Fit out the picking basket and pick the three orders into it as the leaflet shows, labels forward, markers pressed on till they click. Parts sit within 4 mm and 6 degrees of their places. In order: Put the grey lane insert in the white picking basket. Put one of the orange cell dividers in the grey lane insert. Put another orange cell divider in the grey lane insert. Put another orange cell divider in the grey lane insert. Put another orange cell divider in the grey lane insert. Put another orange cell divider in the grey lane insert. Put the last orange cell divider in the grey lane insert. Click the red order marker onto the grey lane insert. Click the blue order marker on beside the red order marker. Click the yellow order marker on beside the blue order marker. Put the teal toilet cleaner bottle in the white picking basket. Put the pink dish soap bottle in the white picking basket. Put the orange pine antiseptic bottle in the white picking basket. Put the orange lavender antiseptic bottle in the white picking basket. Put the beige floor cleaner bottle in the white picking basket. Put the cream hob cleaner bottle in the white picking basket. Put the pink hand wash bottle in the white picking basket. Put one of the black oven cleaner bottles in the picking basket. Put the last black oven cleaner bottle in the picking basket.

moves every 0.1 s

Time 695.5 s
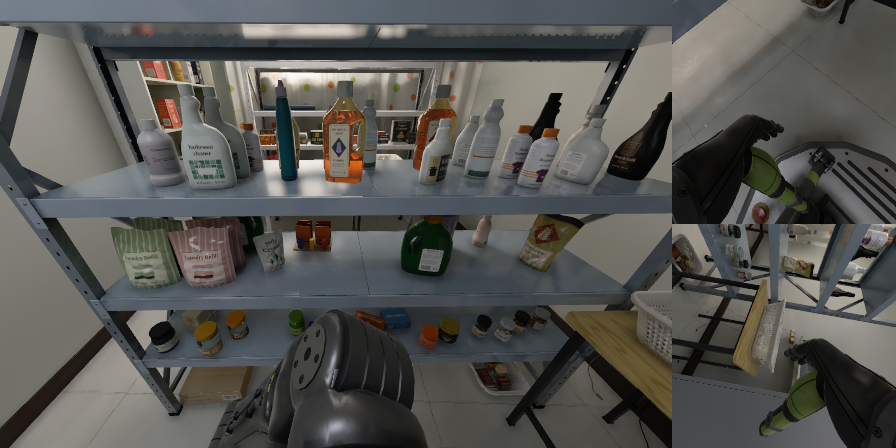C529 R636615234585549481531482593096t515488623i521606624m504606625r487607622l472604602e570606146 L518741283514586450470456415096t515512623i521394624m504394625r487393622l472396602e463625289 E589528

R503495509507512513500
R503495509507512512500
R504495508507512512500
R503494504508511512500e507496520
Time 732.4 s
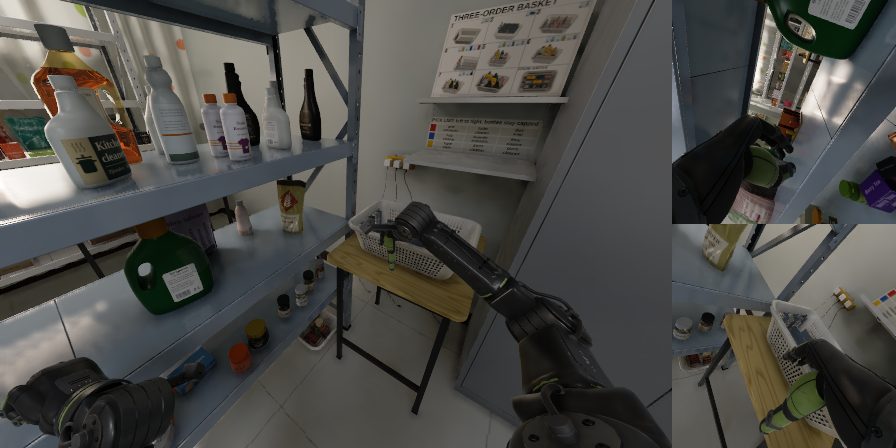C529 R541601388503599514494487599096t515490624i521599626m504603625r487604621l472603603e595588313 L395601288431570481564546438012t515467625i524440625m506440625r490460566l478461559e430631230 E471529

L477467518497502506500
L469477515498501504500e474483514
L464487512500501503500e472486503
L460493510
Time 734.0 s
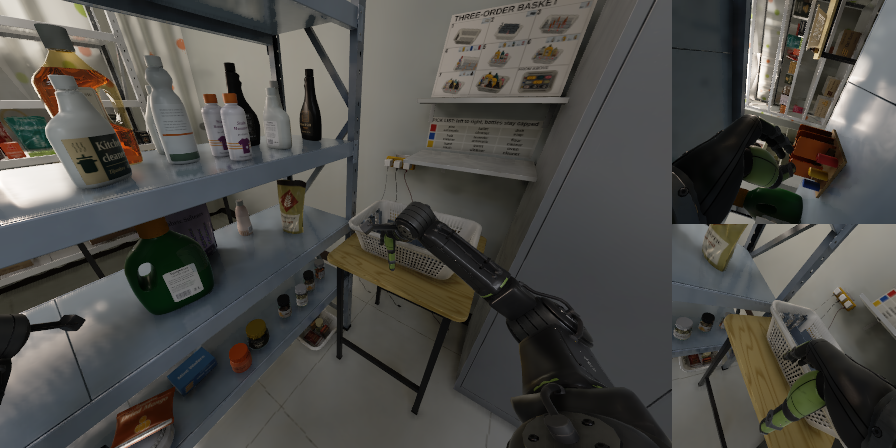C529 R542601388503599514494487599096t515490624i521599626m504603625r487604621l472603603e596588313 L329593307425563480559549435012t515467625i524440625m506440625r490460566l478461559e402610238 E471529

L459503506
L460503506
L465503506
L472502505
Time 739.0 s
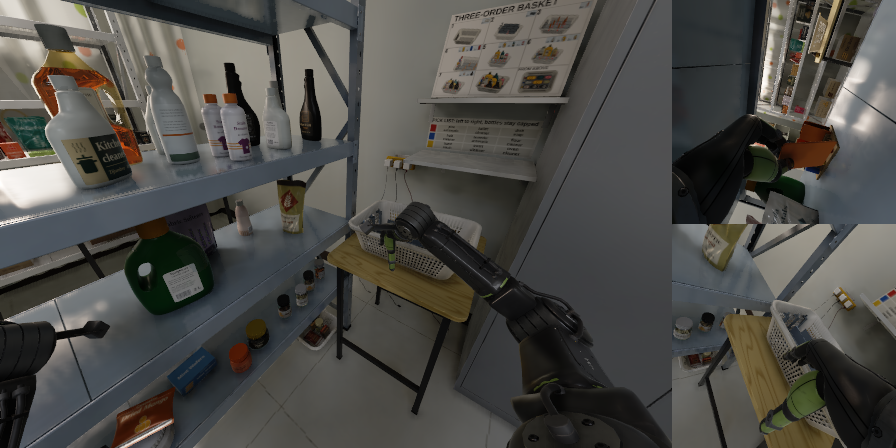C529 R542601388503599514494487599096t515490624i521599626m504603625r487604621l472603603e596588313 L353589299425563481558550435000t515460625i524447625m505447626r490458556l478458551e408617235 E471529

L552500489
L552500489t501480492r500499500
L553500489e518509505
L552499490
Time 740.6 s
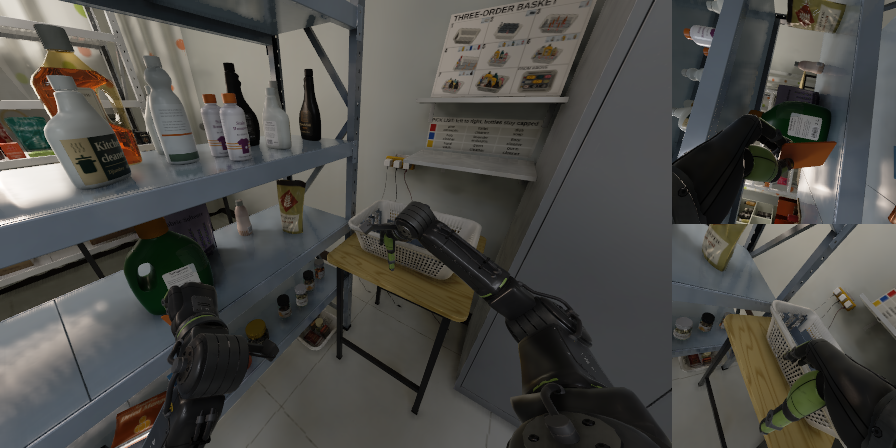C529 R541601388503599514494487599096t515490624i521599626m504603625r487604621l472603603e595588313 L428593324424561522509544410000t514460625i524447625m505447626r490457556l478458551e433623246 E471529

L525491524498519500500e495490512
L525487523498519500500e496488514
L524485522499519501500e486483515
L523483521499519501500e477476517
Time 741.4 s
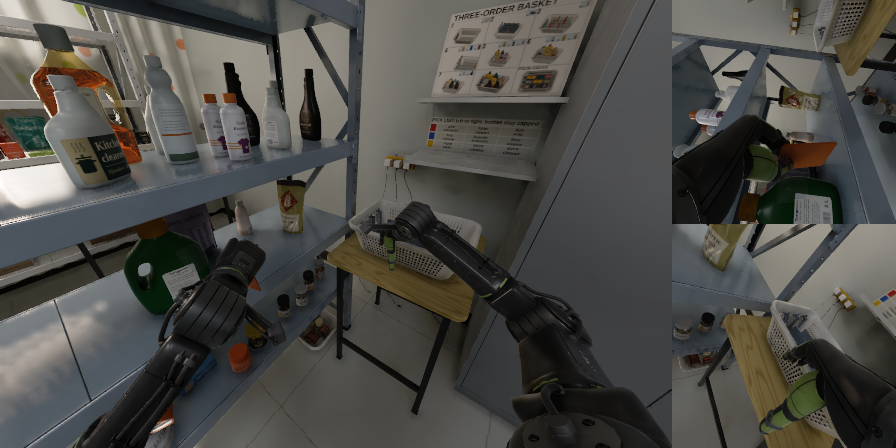C529 R541601388503599514494487599096t515490624i521599626m504603625r487604621l472603603e595588313 L451581346446562556458538418000t514460625i524447625m506447626r490457556l478458551e421606259 E471529

L519484518499516501500e487475512
L514488513499513501500e493481509
L509491508499509500500
hold
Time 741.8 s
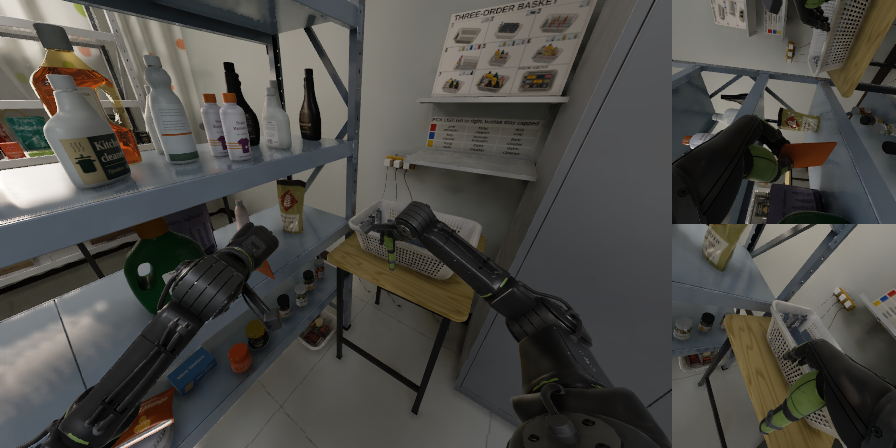C529 R541601387503599514494487599096t515490624i521599626m504603625r487604621l472603603e595588313 L457576352455563563444535425000t514460625i524447625m506447626r490457556l478458551e418597263 E471529

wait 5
L500498498
hold
hold
hold
B501500498
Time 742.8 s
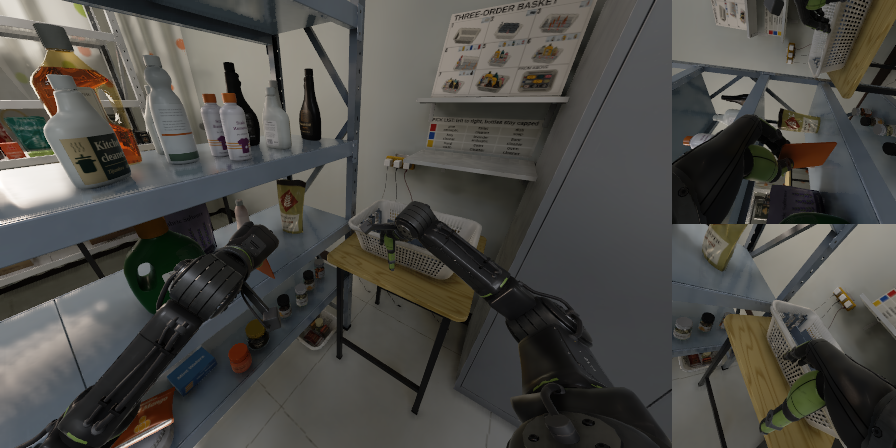C529 R541601388503599514494487599096t515490624i521599626m504603625r487604621l472603603e595588313 L457576351455563563444536425000t514460625i524447625m506447626r490457556l478458551e418597264 E471529

B504499492
B508498483
B512497474
B516496466
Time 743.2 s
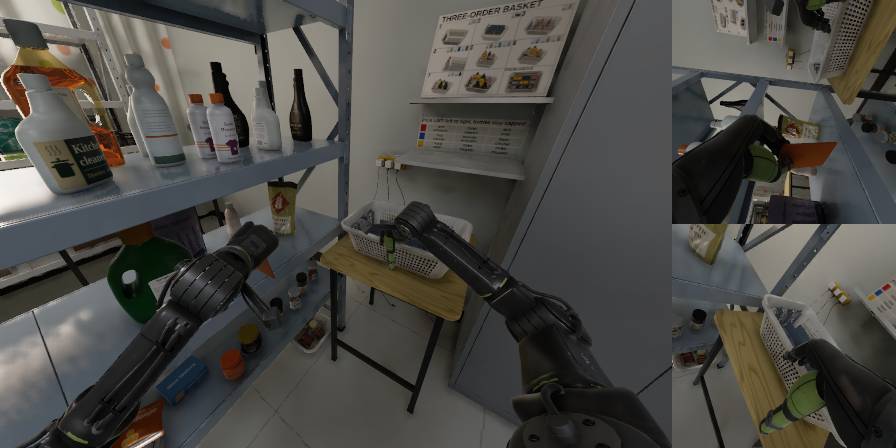C529 R541601388503599514494487599096t515490624i521599626m504603625r487604621l472603603e595588313 L457576352455563564444536425000t514460625i524447625m506447626r490457556l478458551e418597264 E471529

B519495458
B523495451
Lm500508496 B526494444
B528492438
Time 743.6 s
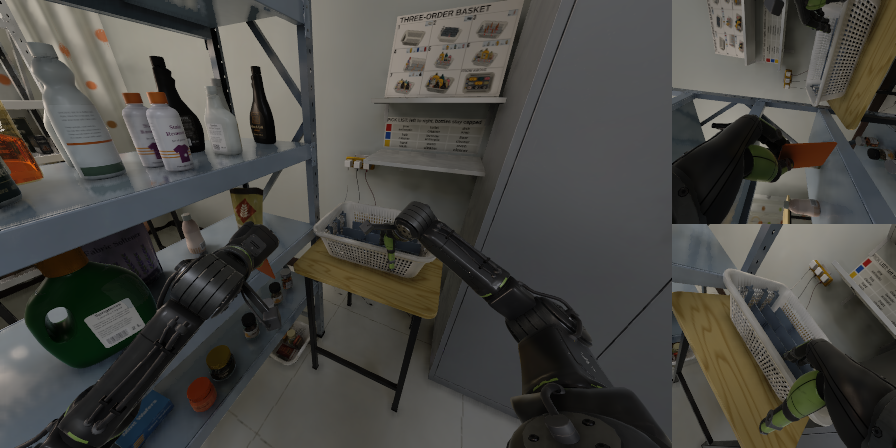C529 R541601388503599514494487599096t515490624i521599626m504603625r487604621l472603603e595588313 L457576352455563564444536425000t514460625i524447625m506447626r490457556l478458551e418597264 E471529

B531491432
B533491428
B534490425
B536490421
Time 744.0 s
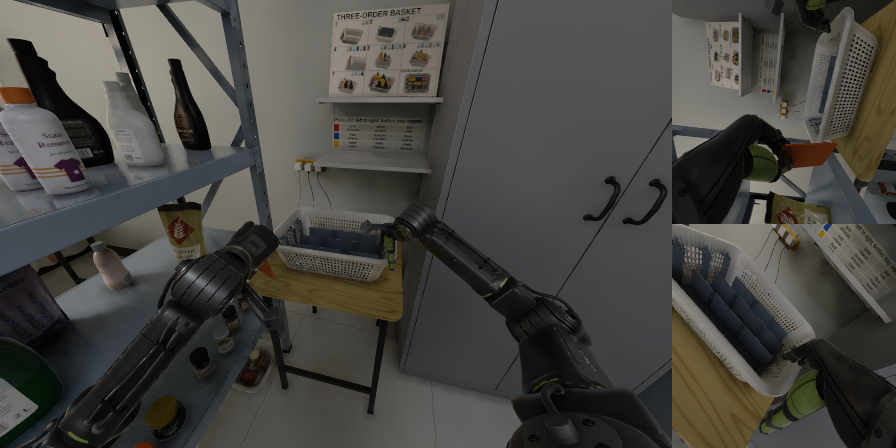C529 R541601388503599514494487599096t515490624i521599626m504603625r487604621l472603603e595588313 L457576352455563563444536425000t514460625i524447625m506446626r490457556l478458551e418597264 E471529

B537490419
B537490420
B536489421
B536489421
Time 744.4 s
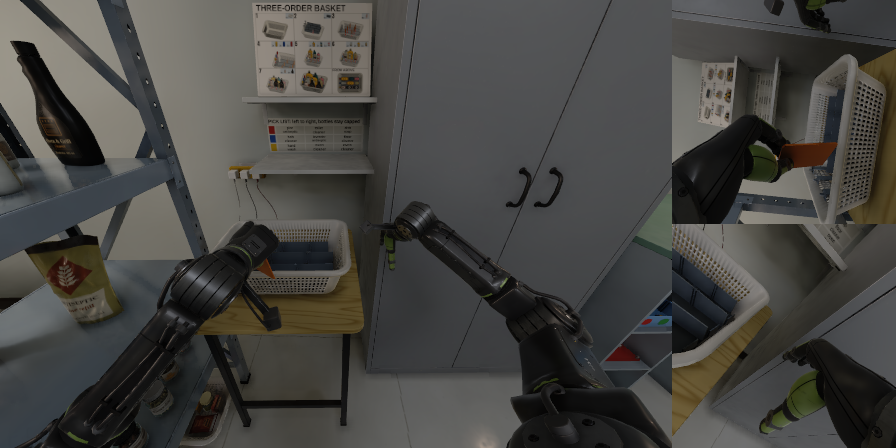C529 R542601388503599514494487599096t515490624i521599626m504603625r487604621l472603603e596588313 L457576352455563563444536425000t514460625i524447625m506446626r490457556l478458551e418597264 E471529

B535490424
B533491428
B531491431
B529492436
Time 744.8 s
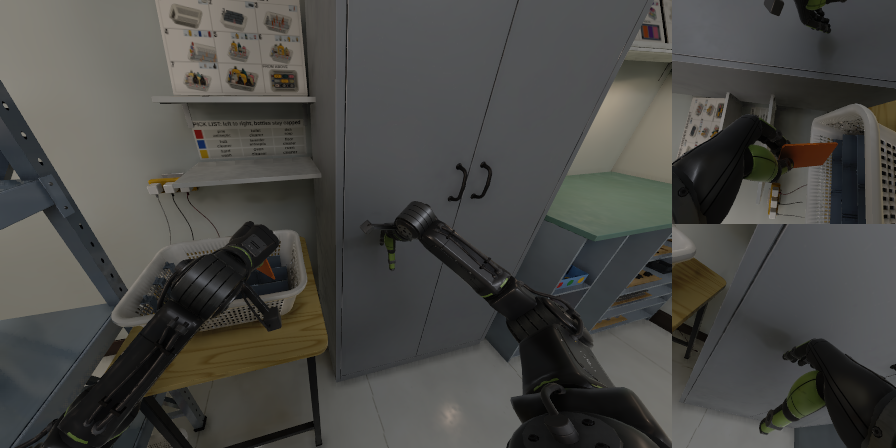C529 R541601387503599514494487599096t515490624i521599626m504603625r487604621l472603603e596588312 L457576351455563563444536425000t514460625i524447625m506446626r490457556l478458551e418597263 E471529

B527493441
B524494449
B520495456
B516496463
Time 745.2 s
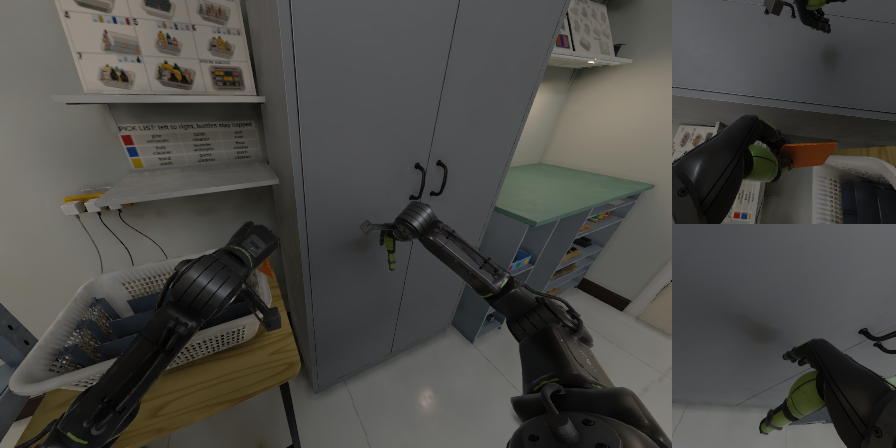C529 R541601387503599513494487599096t515490624i521599626m504603625r487604621l472603603e596588312 L457576351455563563444536425000t514460625i524447625m506446626r490457556l478458551e418597263 E471529

B513497472
B509498481
B505499489
hold
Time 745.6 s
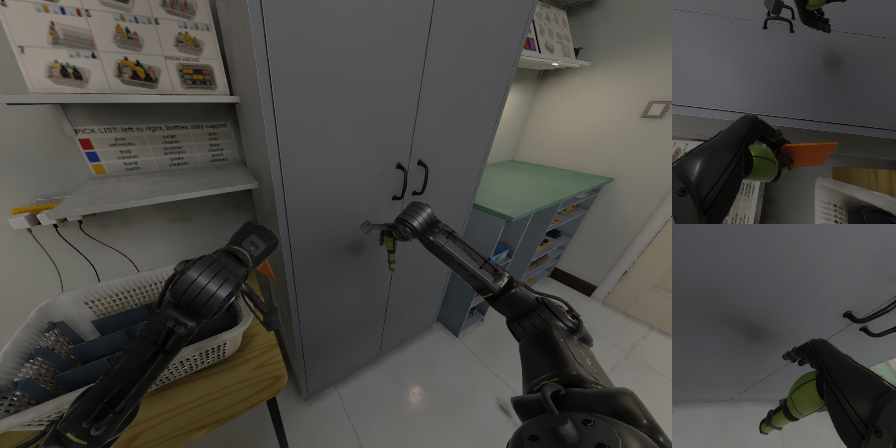C529 R541601387503599514494487599096t515490624i521599626m504603625r487604621l472603603e595588312 L457576351455563563444536425000t514460625i524447625m506446626r490457556l478458551e418597263 E471529

hold
hold
hold
hold
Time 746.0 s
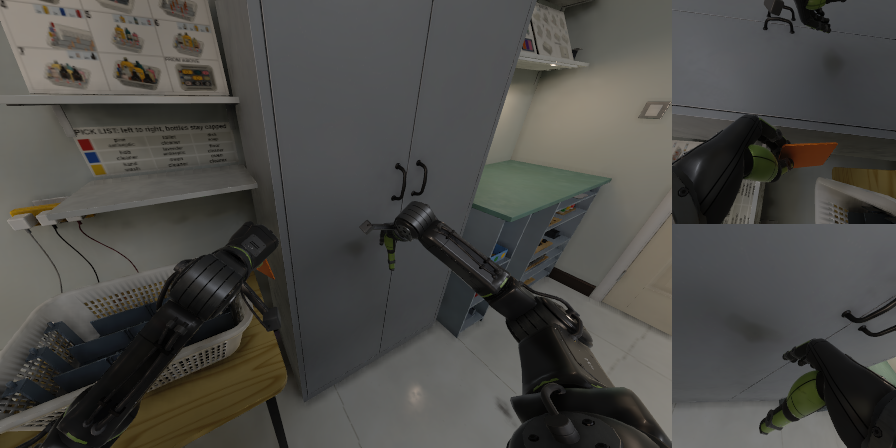C529 R541601388503599514494487599096t515490624i521599626m504603625r487604621l472603603e595588313 L457576351455563563444536425000t514460625i524447625m506446626r490457556l478458551e418597264 E471529

L484499497499503501500e484496493
L467499494497506501500e468492484
L454500493496508502500e461491477
L448500493496510502500
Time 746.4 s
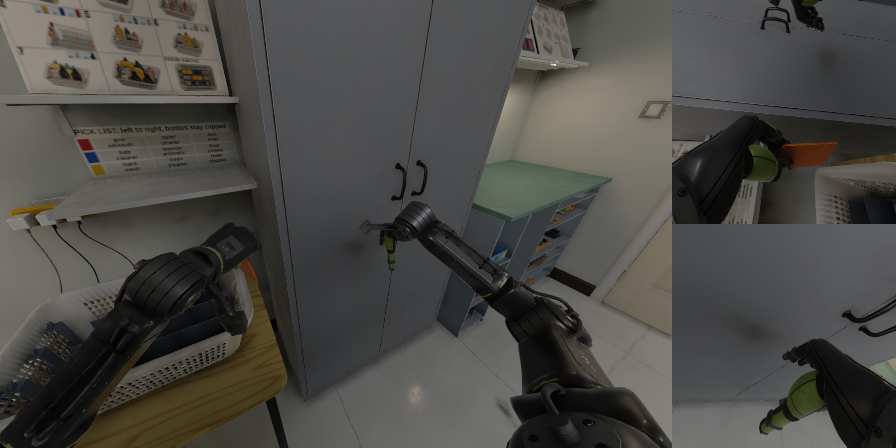C529 R541601387503599514494487599096t515490624i521599626m504603625r487604621l472603603e595588313 L445577350459564564438532428000t514460625i524447625m506446626r490457556l478458551e406594257 E471529

L445500493495510502500
L445500492495510502500
L445500492495511503500
L445499492496511503500
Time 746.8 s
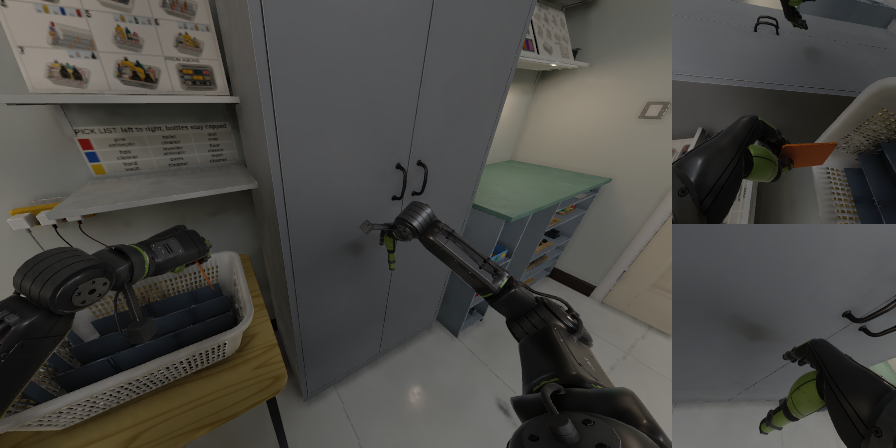C529 R541601388503599514494487599096t515490624i521599626m504603625r487604621l472603603e596588313 L422578347466568565426524437000t514460625i524447625m506446626r490457556l478458551e392589245 E471529

L445500492496510502500
L446501493495510502500
L446500493495511502500
L447502493495510502500
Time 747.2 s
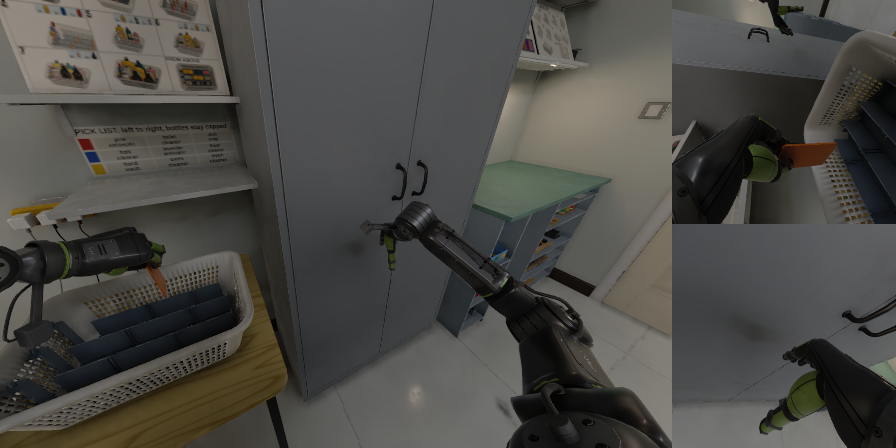C529 R542601388503599514494487599096t515490624i521599626m504603625r487604621l472603603e596588313 L398578345474571565416517448000t514460625i524447625m506446626r490457556l478458551e385583238 E471529

L451509497496509502500
L457517501497508502500
L469523505498505502500
L478527508498503502500
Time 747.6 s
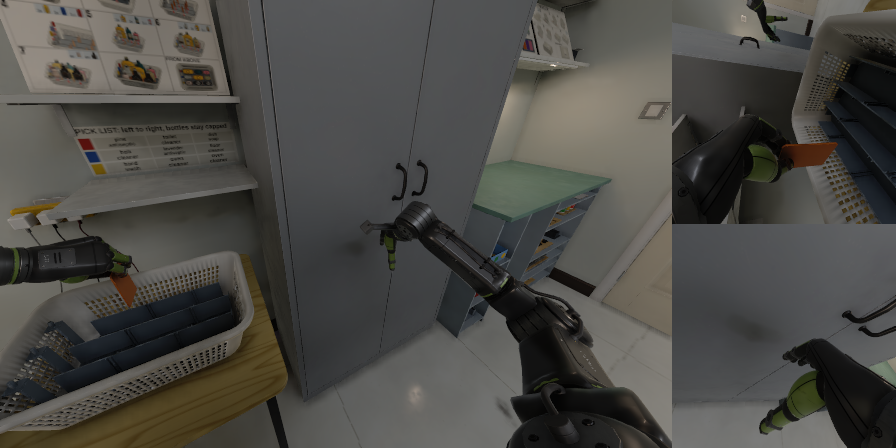C529 R542601388503599514494487599096t515490624i521599626m504603625r487604621l472603603e596588313 L380585345480574564410513458000t514460625i524447625m506446626r490457556l478458551e386579241 E471529

L486531511
L490532512
L493529511
L495523509
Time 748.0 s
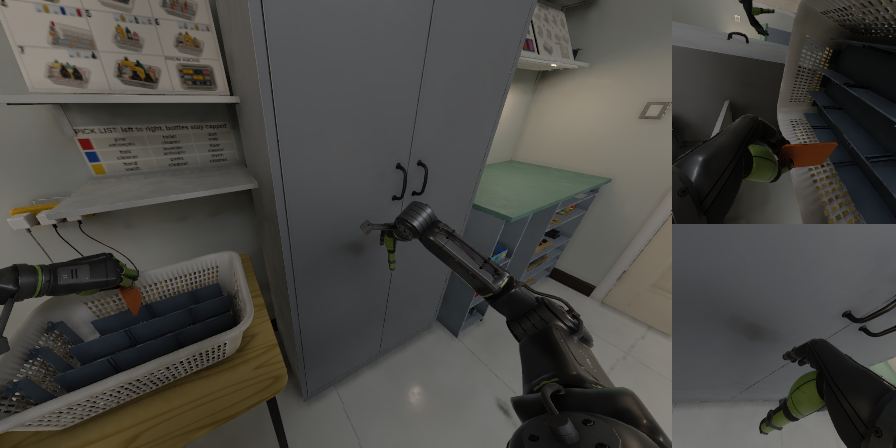C529 R542601388503599514494487599096t515490624i521599626m504603625r487604621l472603603e596588313 L375599350481575564409512459000t514460625i524447625m506446626r490457556l478458551e390581247 E471529

L497513504
L499503500
hold
hold
hold
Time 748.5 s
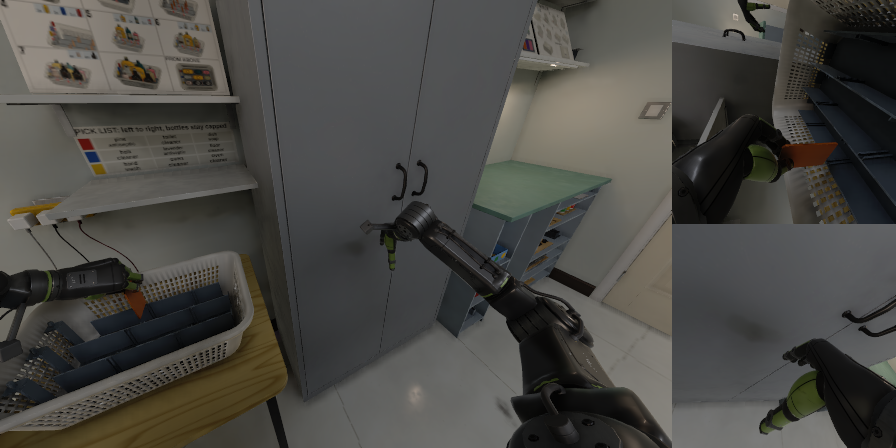C529 R542601388503599514494487599096t515490624i521599626m504603625r487604621l472603603e596588313 L374603352480574564410511459000t514460625i524447625m506446626r490457556l478458551e391581248 E471529

L501500497501498500500
L502501496501497500500
L501503496
L501503498500499499500
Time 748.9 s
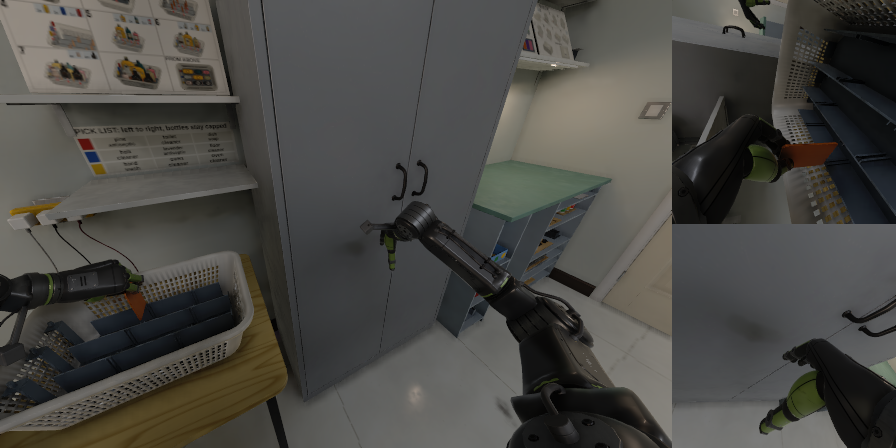C529 R542601388503599514494487599096t515490624i521599626m504603625r487604621l472603603e596588313 L374604351479574564411512457000t514460625i524447625m506446626r490457556l478458551e391584246 E471529

L500504499
L500504499
L500504499
L500504499
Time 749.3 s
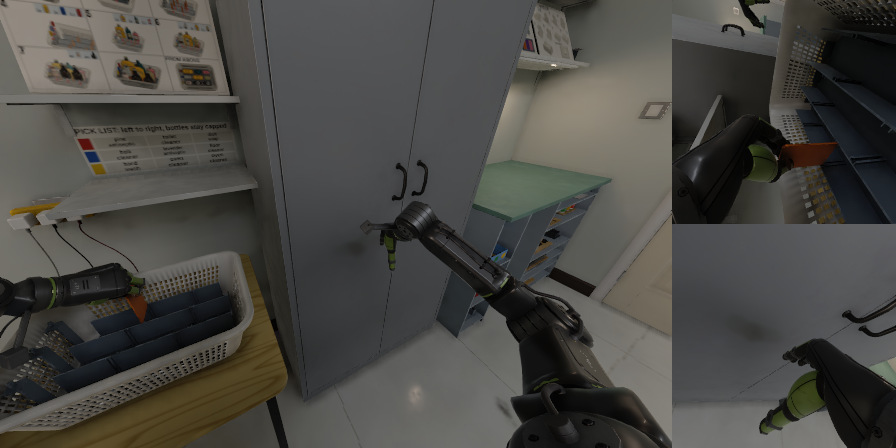C529 R542601388503599514494487599096t515490624i521599626m504603625r487604621l472603603e596588313 L374606351479574563411512456000t514460625i524447625m506446626r490457556l478458551e391585246 E471529

L500504499
L500504499
L500504499
L500504498
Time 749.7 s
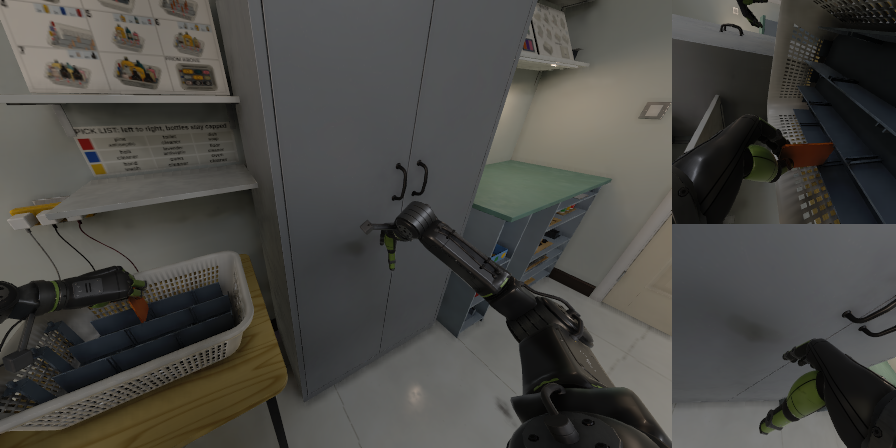C529 R542601388503599514494487599096t515490624i521599626m504603625r487604621l472603603e596588313 L374608351479574564411512456000t514460625i524447625m506446626r490457556l478458551e391586246 E471529

L500505498
L500504499
L500504499
L500504499
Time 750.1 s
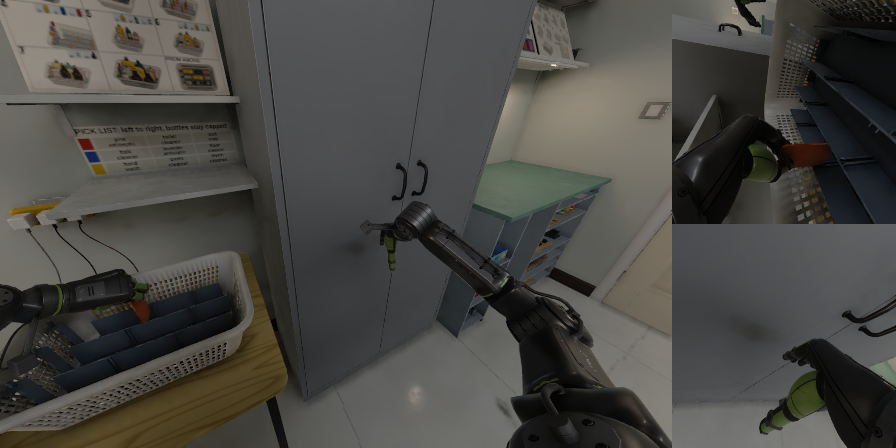C529 R542601388503599514494487599096t515490624i521599626m504603625r487604621l472603603e596588313 L374611351479574564411512456000t514460625i524447625m506446626r490457556l478458551e392587246 E471529

L499504499
L499504499
L500504498
L500504498
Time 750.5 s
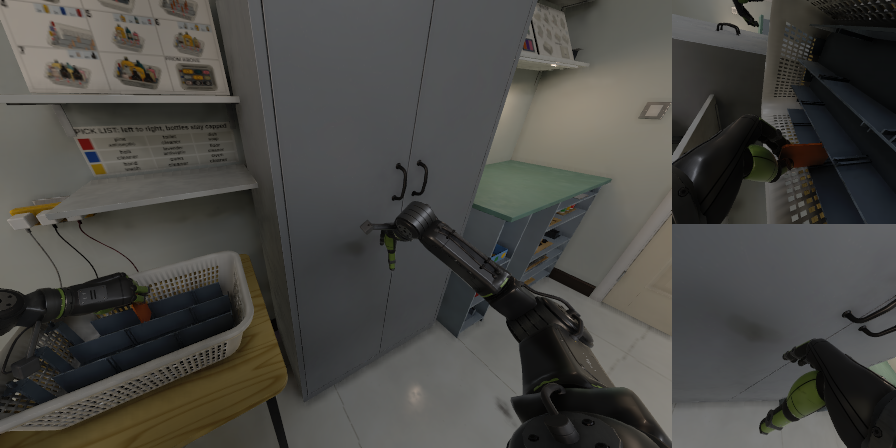C529 R542601388503599514494487599096t515490624i521599626m504603625r487604621l472603603e596588313 L374613351479574564411512456000t514460625i524447625m506446626r490457556l478458551e392588246 E471529

L500504499
L500505499
L500504499
L500504499
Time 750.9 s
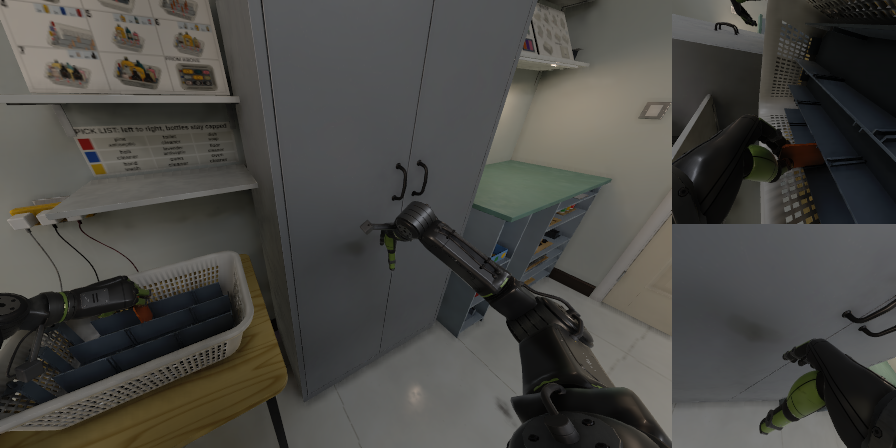C529 R542601388503599514494487599096t515490624i521599626m504603625r487604621l472603603e596588313 L374616351479574564411512456000t514460625i524447625m506446626r490457556l478458551e393589246 E471529

L500504499
L500504498
L500504499t500479491m500507497
L500504499
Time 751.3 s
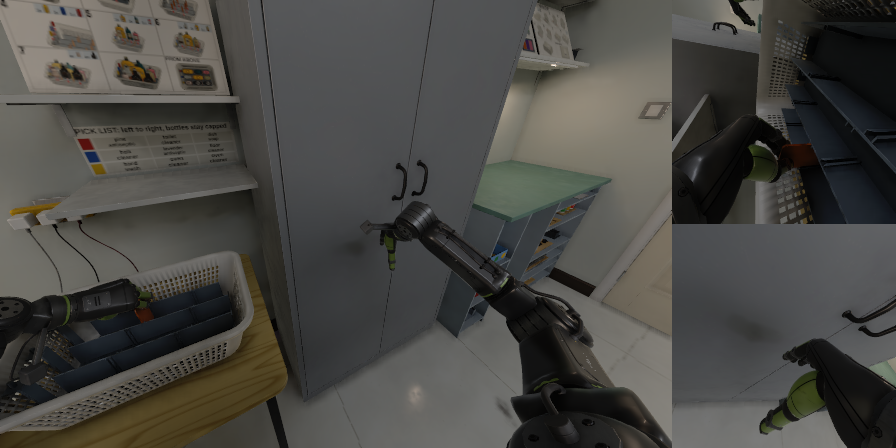C529 R542601388503599514494487599096t515490624i521599626m504603625r487604621l472603603e596588313 L374618351479574564411512456000t514460624i524447625m506446626r490457556l478458551e393590246 E471529

L500504499
L500504499
hold
L500500498
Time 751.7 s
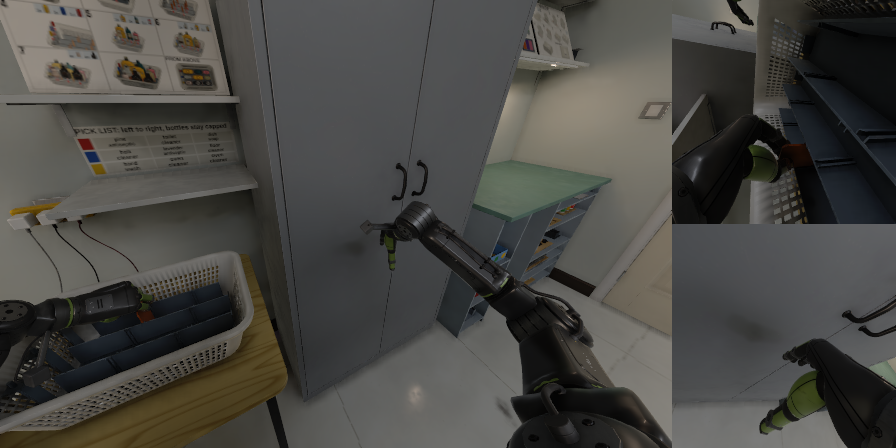C529 R542601388503599514494487599096t515490624i521599626m504603625r487604621l472603603e596588313 L374620351479574564411513456000t514459624i524447625m507446626r490457556l478458551e394590246 E471529

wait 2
L500499499t500484494i498507497m499506497
Lt500495498i499502499m500502499
Lt500501500i500499500m500499500
Lt500503500i500497500m500497500
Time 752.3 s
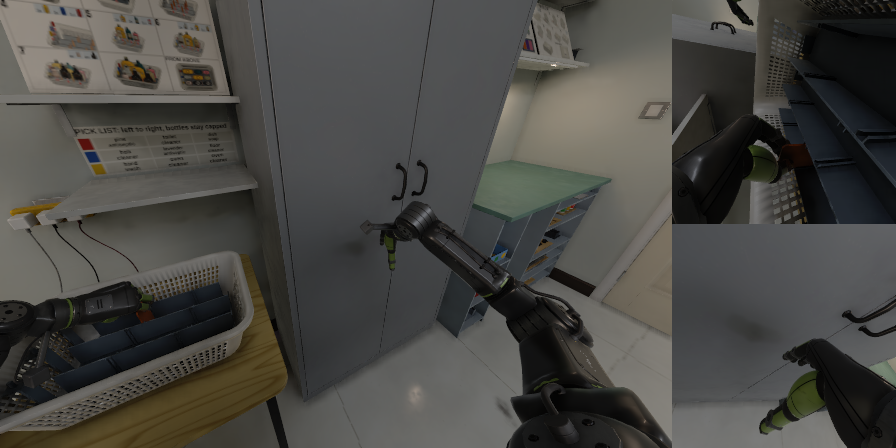C529 R542601388503599514494487599096t515490624i521599626m504603625r487604621l472603603e596588313 L374620351479574564411512456001t514461625i524446625m507445626r490457556l478458551e393590246 E471529

Lt500504500i500495500m500495500
Lt500509499i501490500m500490499r500502503l501502504
Lt500508500i500493501m499493500r500503504l500501503
Lt500505500m499497500r500501505l501502506
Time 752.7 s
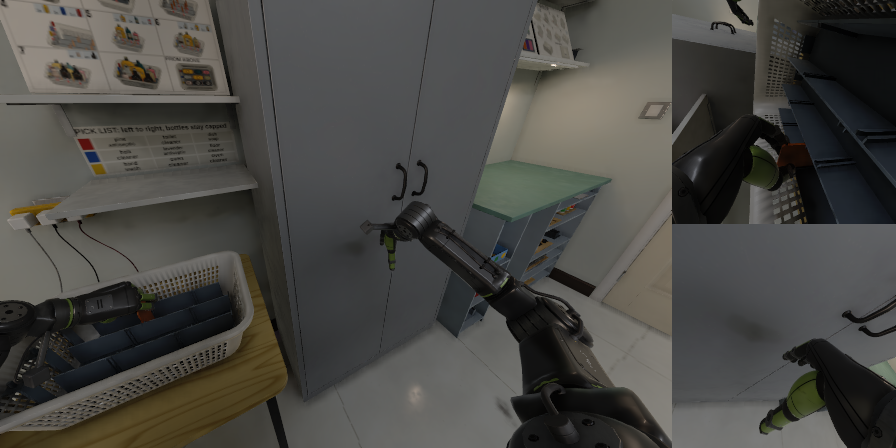C529 R542601388503599514494487599096t515490624i521599626m504603625r487604621l472603603e596588313 L374620351479574564411512456017t514469624i524437625m507436626r490459559l478459554e393590246 E471529

L500497499r500501503l500501503
L500489499t501500500
L500479498r500500502l500500502
L501471496r500500502
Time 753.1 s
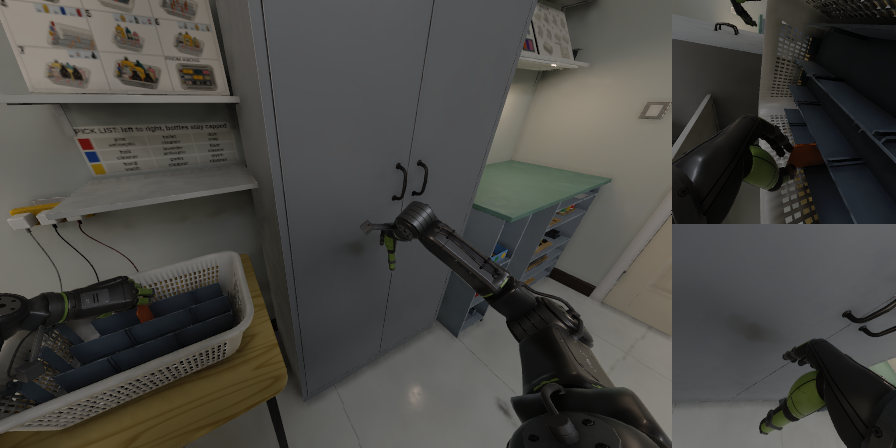C529 R542601388503599514494487599096t515490624i521599626m504603625r487604621l472603603e596588313 L374614351479574564411512456018t515470624i524437626m506437626r490460563l478461557e393589246 E471529

L503466493
L509461490501498500500r500500502l500500502e488492487
L517460489502496500500r500500502
L531474493504490500500r500500502
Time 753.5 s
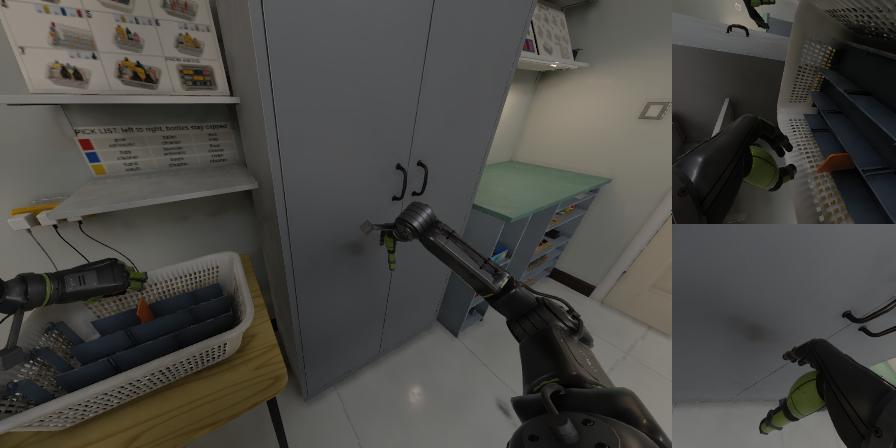C529 R542601388503599514494487599096t515490624i521599626m504603625r487604621l472603603e596588313 L380598348475573564414513451017t515470624i523437626m506437626r490460565l478461559e388586240 E471529

L544494498505485500500l501500501
L550505501506483499500
L549508502507483498500
L546507501507483498500
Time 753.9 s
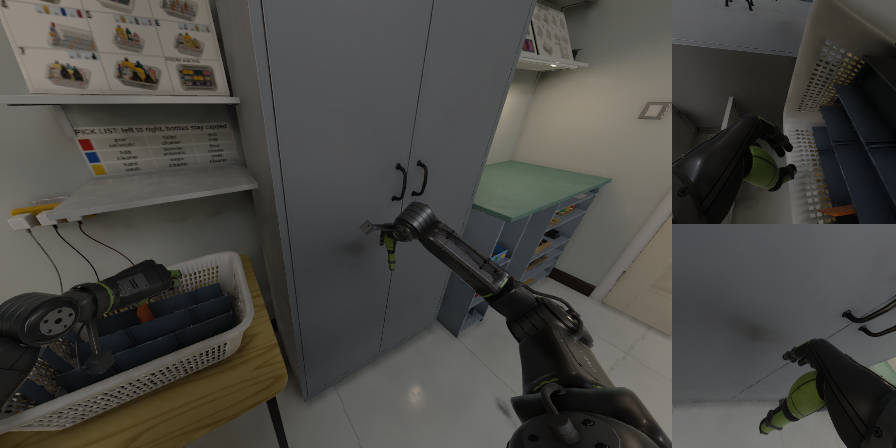C529 R542601388503599514494487599096t515490624i521599626m504603625r487604621l472603603e596588313 L401601348460568562429519432017t515470624i523437626m506437626r490460566l479461560e389595234 E471529

L540504501507483499500
L532499500506482499500
L527496500506482498500
L520492499506482498500
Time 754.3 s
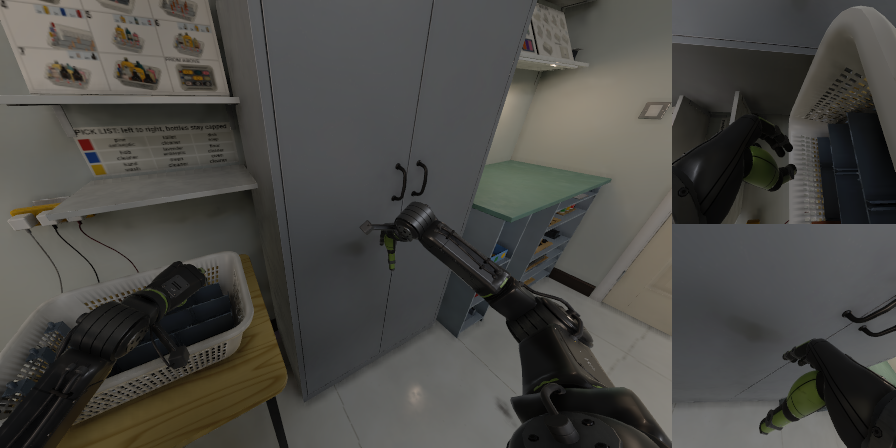C529 R542601388503599514494487599096t515490624i521599626m504603625r487604621l472603603e596588313 L414600348446564555449527418017t515470624i523437626m506437626r490460566l479461560e400607239 E471529

L515489498506482498500
L510486497506482498500
L508484497506482498500
L507484498506482498500e518498520
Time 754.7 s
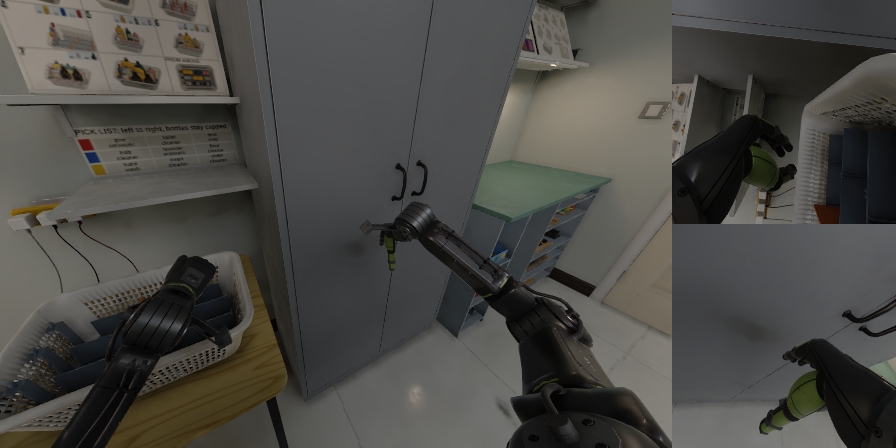C529 R541601388503599514494487599096t515490624i521599626m504603625r487604621l472603603e595588313 L418594347435561544474537411017t515470624i523437626m506437626r490460566l479461560e412612247 E471529

L507484498505482498500e509488521
L506483498505482498500e507484522
L506484498505483498500e513488521
L506487498504486498500
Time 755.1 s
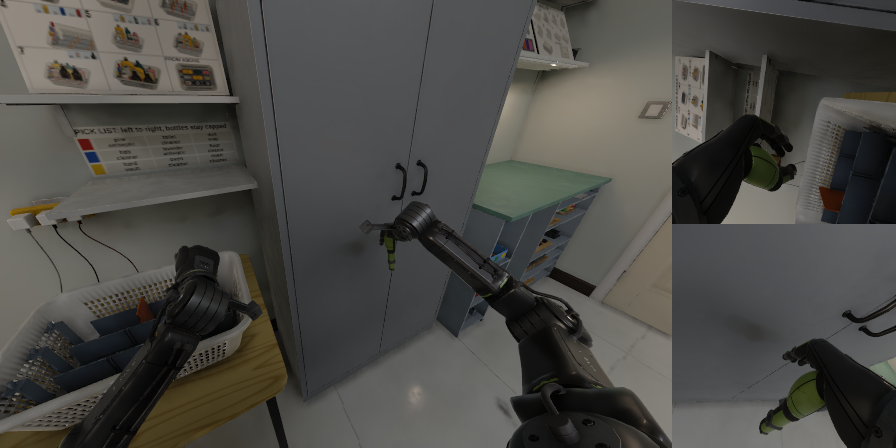C529 R541601388503599514494487599096t515490624i521599626m504603625r487604621l472603603e595588313 L420587346427561530500544410017t515470624i523437626m506437626r490460566l479461560e416606256 E471529

L505490498503490499500
L502494498502495500500
L500498498501498500500
hold
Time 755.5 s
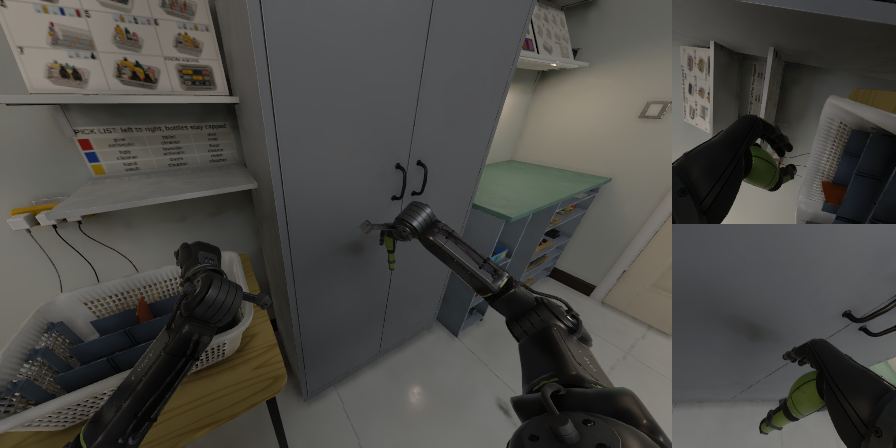C529 R541601388503599514494487599096t515490624i521599626m504603625r487604621l472603603e595588313 L421585346425561527506546412017t515470624i523437626m506437626r490460566l479461560e420605259 E471529

hold
hold
B496501504
B488502510
B480503518
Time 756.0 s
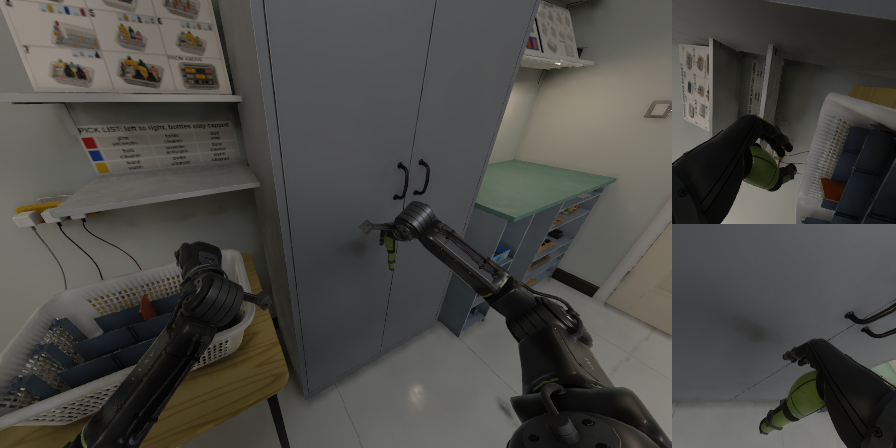C529 R541601387503599513494487599096t515490624i521599626m504603625r487604621l472603603e596588311 L421586345425561526506546411017t515470624i523437626m506437626r490460566l479461560e420605258 E471529

B472505525
B464506531
B457507538
B452507543
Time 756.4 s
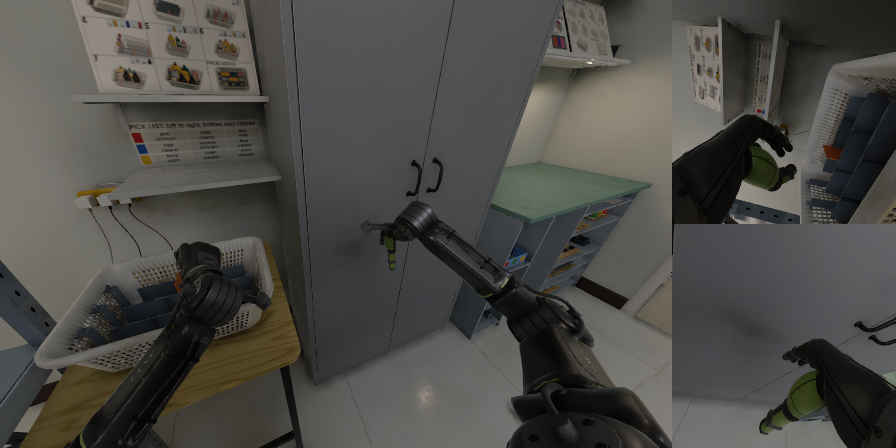C529 R542601387503599514494487599096t515490624i521599626m504603625r487604621l472603603e596588312 L421586345425561526506546412017t515470624i523437626m506437626r490460566l479461560e420605258 E471529

B446508548
B441508553
B437509556
B434509558
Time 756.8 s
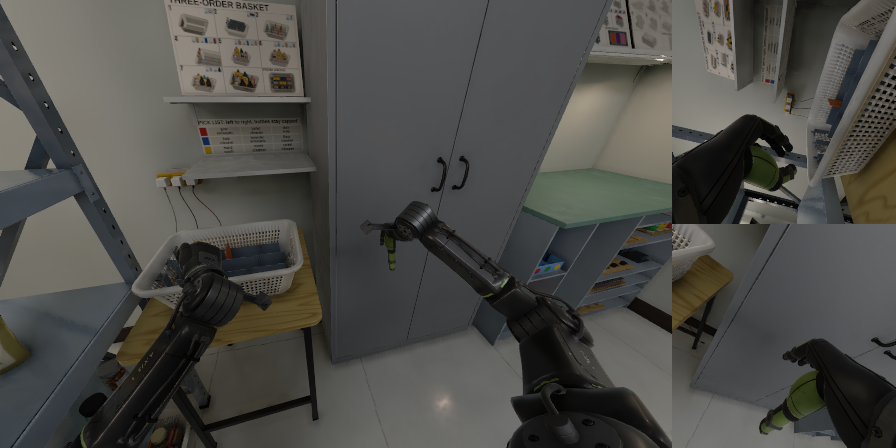C529 R542601387503599514494487599096t515490624i521599626m504603625r487604621l472603603e596588312 L422586346425561527506546412017t515470624i523437626m506437626r490460566l479461560e420605259 E471529

B432509561
B431509561
B431509561
B432509560
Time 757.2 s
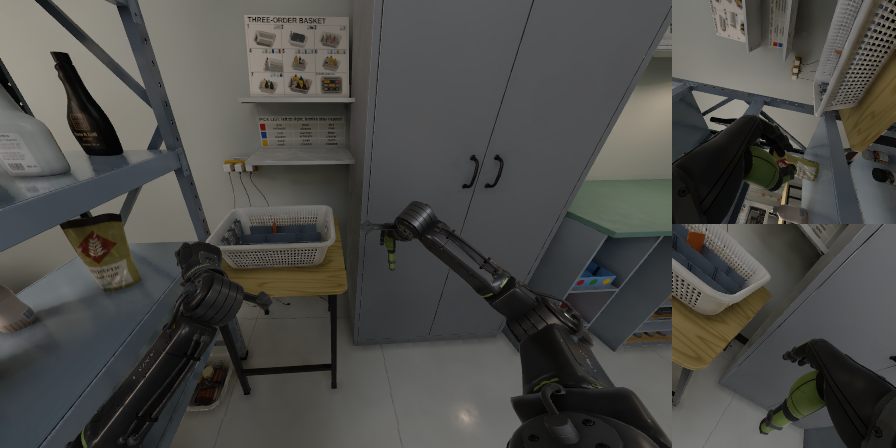C529 R542601387503599513494487599096t515490624i521599626m504603625r487604621l472603603e596588312 L422586346425561527506546411017t515470624i523437626m506437626r490460566l479461560e420605259 E471529

B436509557
B438509555
B443508552
B447507547
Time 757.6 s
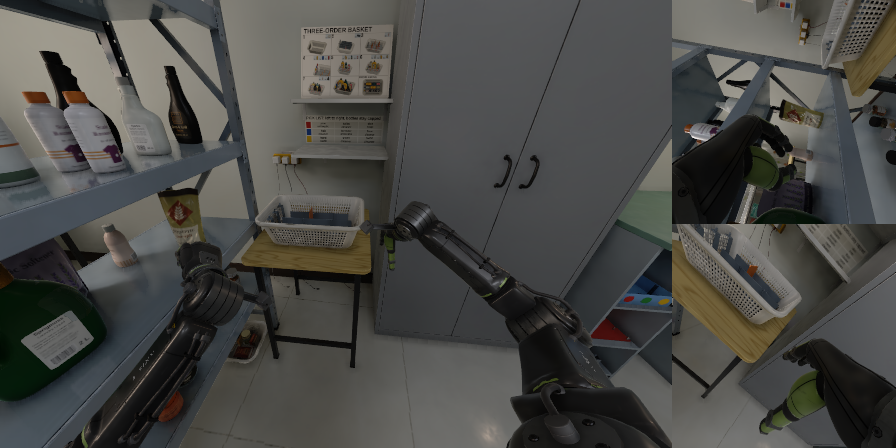C529 R541601388503599514494487599096t515490624i521599626m504603625r487604621l472603603e595588313 L421586346425561527506546412017t515470624i523437626m506437626r490460566l479461560e420605260 E471529

B453507542
B461506535
B468505529
B474505523
